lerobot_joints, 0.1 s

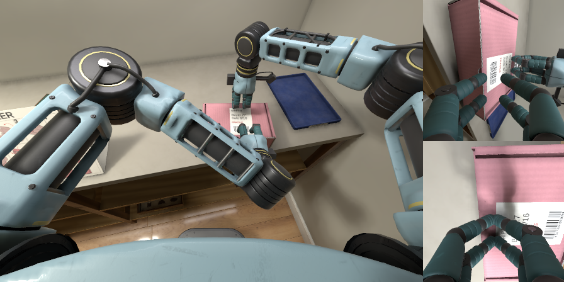R joints 96 22 -104 73 99 -80 -130, 550 -101 95, 0 0 -100, -100 0 0, 0, tips 19 -4 130, 19 5 130, -19 6 130, -19 -3 130. L joints 95 -11 -110 110 -139 101 125, 397 -102 118, 82 0 -57, 57 0 82, 18, tips 18 18 131, 19 -17 131, -19 -18 131, -19 17 131. Torso joints 702. Base. Head 0 58. Camera 121 -1 538, 53 0 -85, 0 -100 0
{"right_j1.pos": 96.1, "right_j2.pos": 22.0, "right_j3.pos": -104.0, "right_j4.pos": 73.4, "right_j5.pos": 98.7, "right_j6.pos": -80.1, "right_j7.pos": -129.8, "right_grip.pos": 0, "right_thumb_x.pos": 18.9, "right_thumb_y.pos": -4.2, "right_thumb_z.pos": 129.8, "right_index_x.pos": 18.6, "right_index_y.pos": 5.1, "right_index_z.pos": 130.1, "right_middle_x.pos": -18.6, "right_middle_y.pos": 6.3, "right_middle_z.pos": 130.1, "right_ring_x.pos": -18.6, "right_ring_y.pos": -3.1, "right_ring_z.pos": 130.0, "left_j1.pos": 94.8, "left_j2.pos": -10.8, "left_j3.pos": -109.5, "left_j4.pos": 109.9, "left_j5.pos": -138.9, "left_j6.pos": 100.5, "left_j7.pos": 124.7, "left_grip.pos": 16, "left_thumb_x.pos": 18.2, "left_thumb_y.pos": 17.5, "left_thumb_z.pos": 131.2, "left_index_x.pos": 18.6, "left_index_y.pos": -16.8, "left_index_z.pos": 131.4, "left_middle_x.pos": -18.6, "left_middle_y.pos": -17.9, "left_middle_z.pos": 131.0, "left_ring_x.pos": -18.6, "left_ring_y.pos": 16.8, "left_ring_z.pos": 130.9, "t1.pos": 702.5, "forward.pos": 0.0, "left.pos": 0.0, "turn_left.pos": 0.0, "pan.pos": -0.1, "tilt.pos": 57.9}

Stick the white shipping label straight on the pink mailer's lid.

{"right_j1.pos": 95.7, "right_j2.pos": 22.0, "right_j3.pos": -104.2, "right_j4.pos": 73.2, "right_j5.pos": 98.6, "right_j6.pos": -79.7, "right_j7.pos": -130.0, "right_grip.pos": 0, "right_thumb_x.pos": 18.9, "right_thumb_y.pos": 1.8, "right_thumb_z.pos": 126.8, "right_index_x.pos": 18.6, "right_index_y.pos": -5.9, "right_index_z.pos": 125.1, "right_middle_x.pos": -18.6, "right_middle_y.pos": -2.6, "right_middle_z.pos": 125.1, "right_ring_x.pos": -18.6, "right_ring_y.pos": 5.8, "right_ring_z.pos": 125.1, "left_j1.pos": 94.7, "left_j2.pos": -10.7, "left_j3.pos": -109.5, "left_j4.pos": 109.8, "left_j5.pos": -138.7, "left_j6.pos": 100.4, "left_j7.pos": 124.5, "left_grip.pos": 16, "left_thumb_x.pos": 18.2, "left_thumb_y.pos": 17.5, "left_thumb_z.pos": 131.3, "left_index_x.pos": 18.6, "left_index_y.pos": -16.7, "left_index_z.pos": 131.5, "left_middle_x.pos": -18.6, "left_middle_y.pos": -17.5, "left_middle_z.pos": 131.1, "left_ring_x.pos": -18.6, "left_ring_y.pos": 16.6, "left_ring_z.pos": 130.7, "t1.pos": 702.2, "forward.pos": 0.1, "left.pos": 0.3, "turn_left.pos": 0.0, "pan.pos": 0.0, "tilt.pos": 57.9}
